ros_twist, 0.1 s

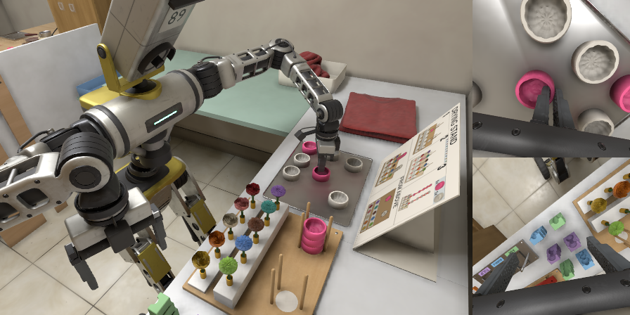R 310 -290 1047, 0 0 -100, 30 95 0, 110. L 384 384 830, 0 0 -100, -48 88 0, 8. Base. Camera 655 -426 1489, -49 63 -60, 81 59 -4

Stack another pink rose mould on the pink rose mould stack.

right_twist: {linear: {x: 0.000, y: 0.000, z: 0.000}, angular: {x: 0.00, y: 0.00, z: 0.00}}
right_gripper: {position: 0.110}
left_twist: {linear: {x: 0.014, y: -0.022, z: 0.109}, angular: {x: 0.00, y: 0.00, z: 0.00}}
left_gripper: {position: 0.005}
cmd_vel: {linear: {x: 0.000, y: 0.000}, angular: {z: 0.00}}
